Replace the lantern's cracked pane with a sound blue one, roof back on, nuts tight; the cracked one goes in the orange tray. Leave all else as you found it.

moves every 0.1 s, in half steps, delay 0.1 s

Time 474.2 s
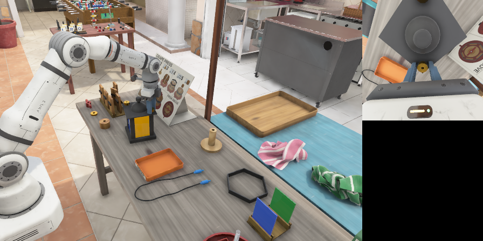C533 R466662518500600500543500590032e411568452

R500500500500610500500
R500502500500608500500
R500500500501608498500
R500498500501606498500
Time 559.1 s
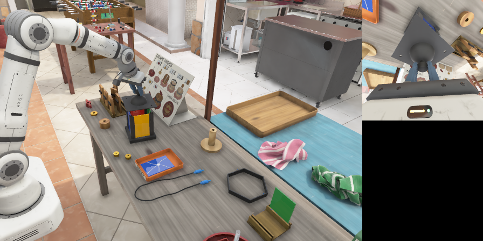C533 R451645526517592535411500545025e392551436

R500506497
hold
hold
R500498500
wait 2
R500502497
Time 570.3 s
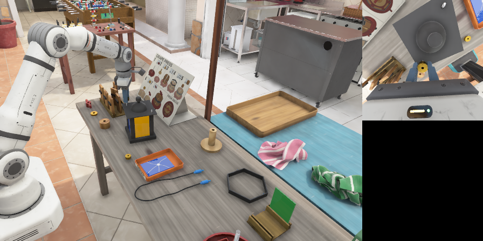C533 R434657532500600500498500400024e395563455

R500512500
R500512500
R500512500
R500510500
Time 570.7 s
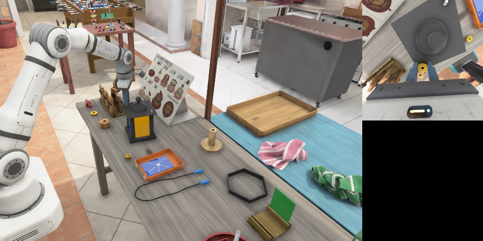C533 R434660532500600500498500400024e396564456

R500510500
R500510500
R500510497
R501508498
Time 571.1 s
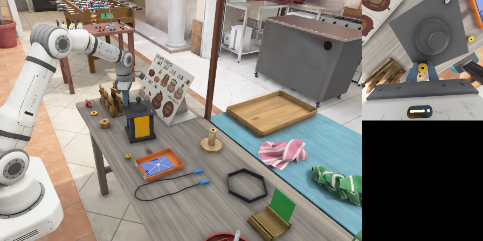C533 R434662532500600500498500400024e396564457

R500500500
hold
hold
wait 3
R501500498500546500500
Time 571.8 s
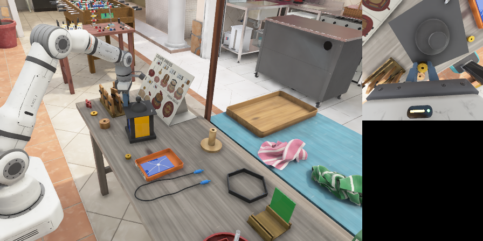C533 R434662532500600500498500400024e396564457

R501500498500592500500
R501500498500612500500
R501500498500612500500
R501500498500614500500
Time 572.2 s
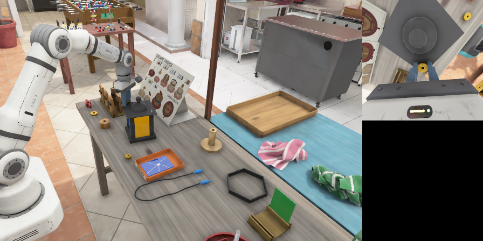C533 R434662532500600500449500414024e396564457

R501500498501614498500
R501500498501614498500
R501500498501614498500
R501500498501616498500
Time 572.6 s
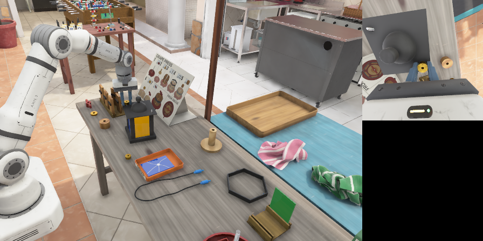C533 R434662532500600500402500479024e396565457

R501500498501616498500
R501500498501614498500
R501500498501614498500
R501500498500614497500
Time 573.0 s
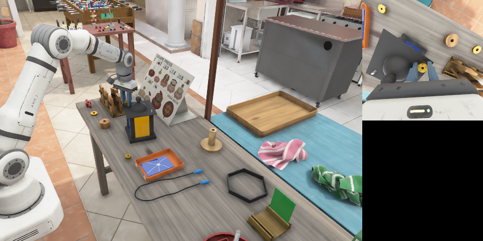C533 R434662532499600500419499558024e396565457

R501500498500614497500
R500500500500614497500
R500500500500614497500
R500500500501614498500
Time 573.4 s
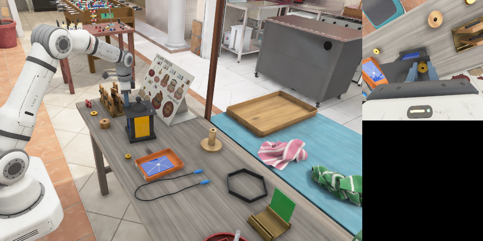C533 R434662532499600500487500599024e396565457

R500500500500614497500
R500500500500614497500
R500500500501614498500
R500500500501614498500
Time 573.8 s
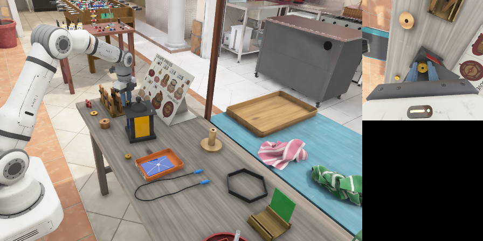C533 R434662532500600500564500577024e396565457

R500500500501614498500
R500500500502616497500
R500500500501608496500
R500500500500568497500
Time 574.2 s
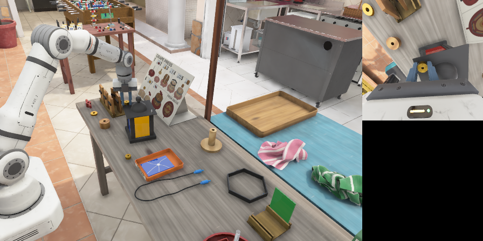C533 R434662532499600500600501505024e396565457

R500500500501526498500
hold
hold
R500500500500500500510
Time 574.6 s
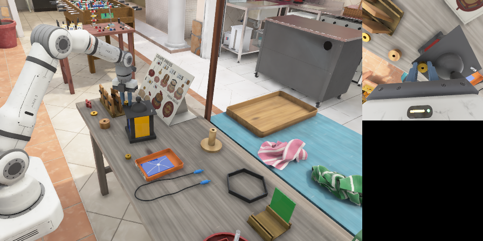C533 R434662532500600500597500474024e396564457

R500500500500500500508
hold
hold
R500500500500492500500
R501498498500456500500
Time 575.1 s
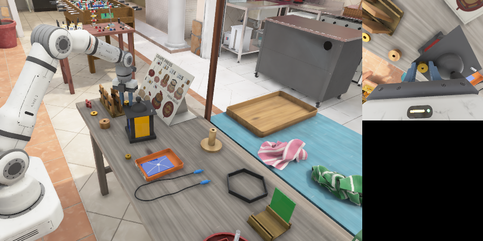C533 R434662532500600500597500474032e396565457

R501498498500418500500
R500500500500396500500
R500500500500392500500
R500500500498392499500
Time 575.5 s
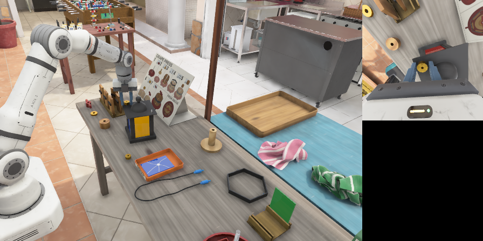C533 R434662532500600500597500523032e396564457

R500498500497392500500
R498500499499390502500
R500500500499390502500
R500498500500392500500
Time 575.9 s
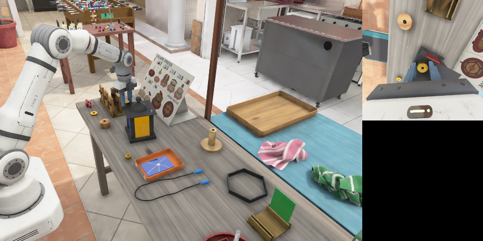C533 R434662532500600500552500585032e396565457

R500498500500392500500
R500500500499392502500
R500500500499392502500
R500500500499392502500
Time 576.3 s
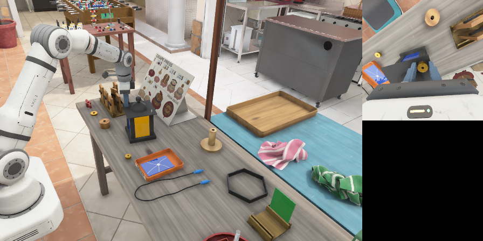C533 R434662532500600500477500597032e396564457

R498500499500392500500
R500500500500392500500
R500500500500390500500
R500500500497390500500
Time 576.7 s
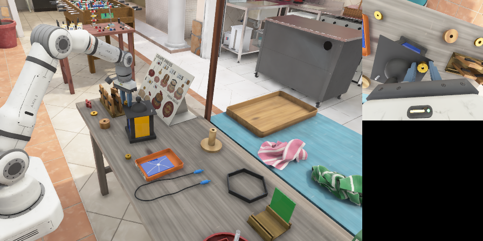C533 R434662532500600500415500552032e396564457

R500498500497392500500
R500498500500392500500
R500500500500392500500
R498500499500392500500
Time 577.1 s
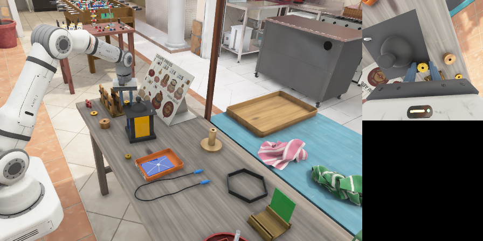C533 R434662532500600500403500477032e396565457

R500500500499392502500
R500498500499392502500
R501498498500390500500
R500500500500390500500
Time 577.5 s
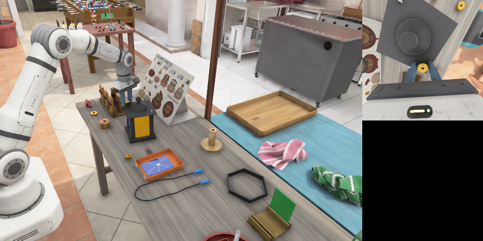C533 R434662532500600500447500415032e396565457

R500500500500392500500
R500500500499392502500
R498500499500398500500
R498500499500436500500
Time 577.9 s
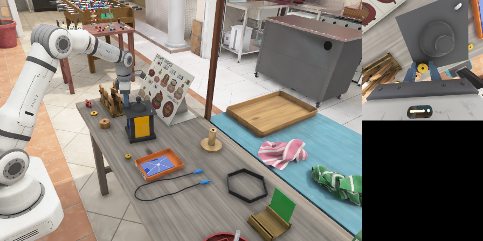C533 R434662532500600500523500403032e396565457

R500498500500476500500
hold
R500500500500500500500
R498500499500500500468
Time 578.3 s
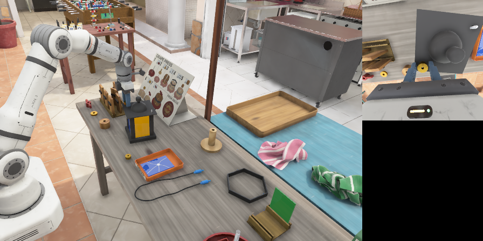C533 R434662532500600500550500413032e396564457

hold
hold
hold
hold
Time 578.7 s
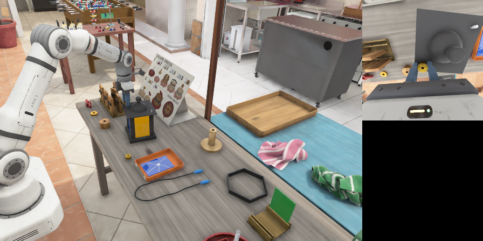C533 R434662532500600500550500414025e396564457

hold
R500500500500508500500
R500500500500544500500
R500500500500582500500
R500500500501604498500
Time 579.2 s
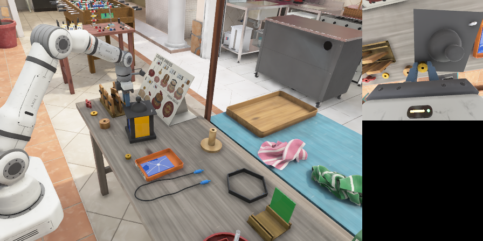C533 R434662532500600500539500408024e396564457

R500500500501608498500
R500500500501608498500
R500500500501608498500
R500500500501610498500
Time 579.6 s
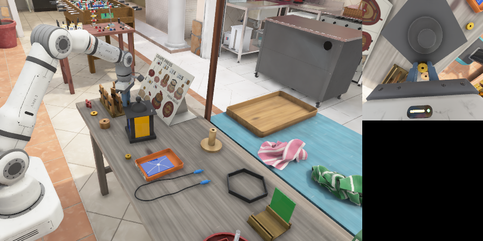C533 R434662532500600500465500406024e396565457

R500500500501610498500
R500500500501608498500
R500500500501608498500
R500500500501608498500
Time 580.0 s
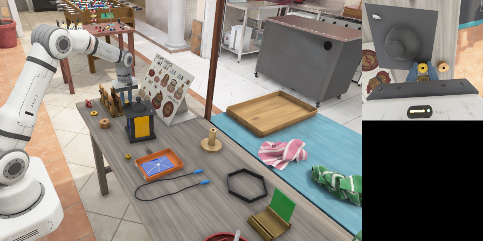C533 R434662532499600500409499459024e396565457

R500500500501610498500
R500500500501610498500
R500500500500608497500
R500500500500608497500
